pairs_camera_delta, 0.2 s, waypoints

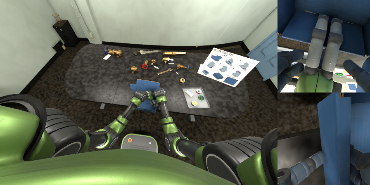R 178 130 933, -24 44 86, -95 -29 -12, 3, tips 0 -5 142, 12 15 145, -12 15 145. L 168 82 864, 67 50 55, 10 -80 59, 60, tips 0 39 146, 12 -38 147, -12 -38 146. Base. Camera 1644, 0 -50 -87

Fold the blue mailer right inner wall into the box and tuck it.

R: position x=+0 y=+1 z=-1 rotation rx=+0.0 ry=+0.1 rz=+0.0 grip=-3 thumb thumb_x=+0 thumb_y=+19 thumb_z=-11 index index_x=+0 index_y=-20 index_z=-9 middle middle_x=+0 middle_y=-19 middle_z=-8 | L: position x=+0 y=+1 z=-2 grip=+1 thumb thumb_x=+0 thumb_y=+0 thumb_z=+0 index index_x=+0 index_y=+0 index_z=+0 middle middle_x=+0 middle_y=+0 middle_z=+0 | base forward=+0 left=+0 turn_left=+0.0
